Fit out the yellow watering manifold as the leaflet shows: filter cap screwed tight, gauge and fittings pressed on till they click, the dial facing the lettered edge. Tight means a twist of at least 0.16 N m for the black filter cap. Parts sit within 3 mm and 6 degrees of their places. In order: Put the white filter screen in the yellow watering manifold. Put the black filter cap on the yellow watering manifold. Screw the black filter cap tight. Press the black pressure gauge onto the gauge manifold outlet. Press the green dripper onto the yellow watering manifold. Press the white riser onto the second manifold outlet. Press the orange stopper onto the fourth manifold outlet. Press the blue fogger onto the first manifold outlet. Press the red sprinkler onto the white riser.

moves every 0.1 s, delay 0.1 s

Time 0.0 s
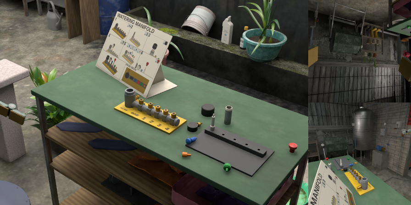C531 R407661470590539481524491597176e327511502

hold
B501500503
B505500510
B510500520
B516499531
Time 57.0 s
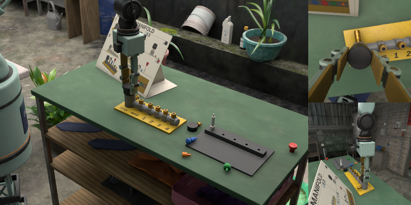C531 R475717648499600500550500413052e460516638

R500500500500543499500
R501500500500544500500
R501500500500543501500
R501500500500543500500
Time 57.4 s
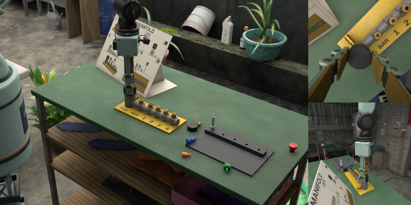C531 R475717648500600500490500401052e460516638

R500500500499542499500
R501500500499542499500
R501500500499542500500
R501500500500543500500
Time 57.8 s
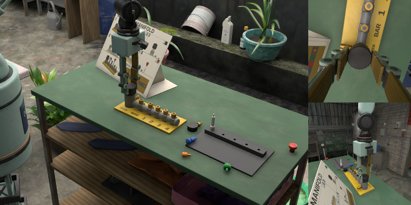C531 R475718648500600500435500424052e460516638

R500500500500542500500
R501500500500542500500
R500500500499542500500
R501500500499542500500
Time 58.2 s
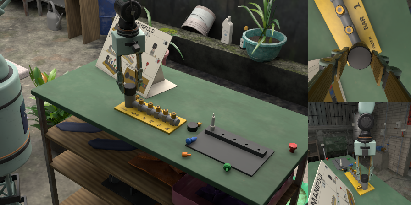C531 R475718648500600501403500475052e460516638

R500500500499543500500
R500500500500544500500
R500500500500543500500
R500500500500541500500
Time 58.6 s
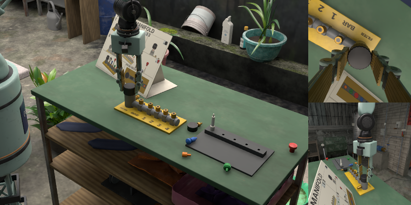C531 R475718648500600500404500528052e460516639

R500500500499528500500
hold
hold
R500500500500500500500
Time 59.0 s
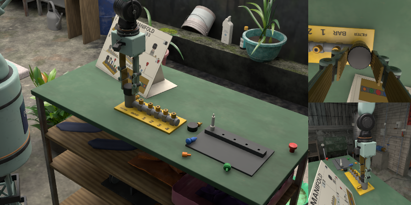C531 R475718648500600500428500569052e460516639

hold
hold
R500500500500500500514
hold
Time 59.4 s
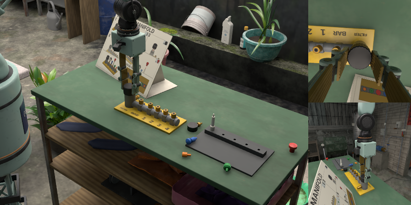C531 R475718648500600500428500569052e460516639

hold
hold
hold
hold
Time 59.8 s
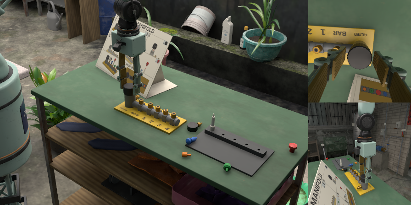C531 R475718648500600500428500569067e460516639

R500500500500499500500
R500500500500487500500
R500500500500471500500
R500500500500460500500
R500500500500457500500
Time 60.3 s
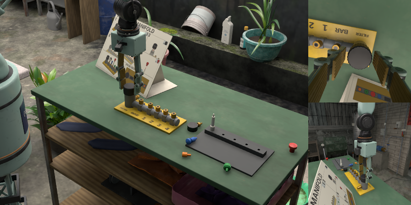C531 R475718648500600500416500554066e460516639

R500500500500458500500
R500500500500459500500
R500500500500458501500
R500499500500458501500
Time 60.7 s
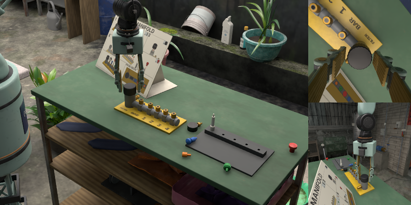C531 R475718648501600500400501495066e460516639

R501499500500457501500
R500500500501458500500
R500501500501458500500
R500500500500458500500
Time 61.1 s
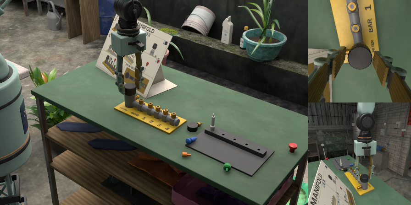C531 R476718648500600500421500438067e460516639

R500499500500458500500
R500500500500458501500
R500500500500458501500
R501500500500458500500
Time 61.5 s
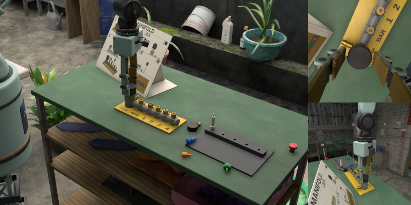C531 R475718648500600500471500404066e460516639

R500500500500458500500
R500500500500458500500
R500500500500459501500
R500500500500459501500
